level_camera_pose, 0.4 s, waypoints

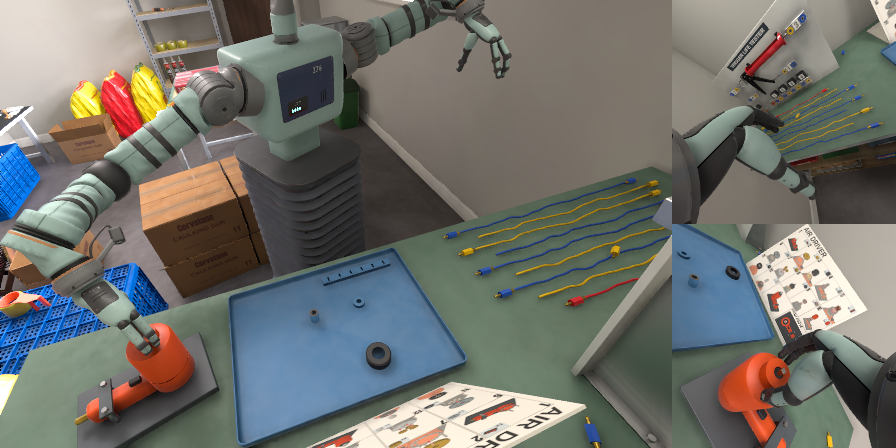R -365 452 298, 0 100 1, 76 0 -65, 47, tips 12 10 105, 20 69 105, 5 69 105. L 309 247 813, 0 100 0, -68 0 74, 81, tips 13 10 103, 18 -89 104, 3 -90 105. Base. Camera 609, -6 64 77, 100 10 0
R409613325500600501576500435047t500500500i500500500m500500500 L577562453500600500432500574081t500500500i500500500m500500500 B500500500

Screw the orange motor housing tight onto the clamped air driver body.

R409613324500600500599500514047i500500501m500501500
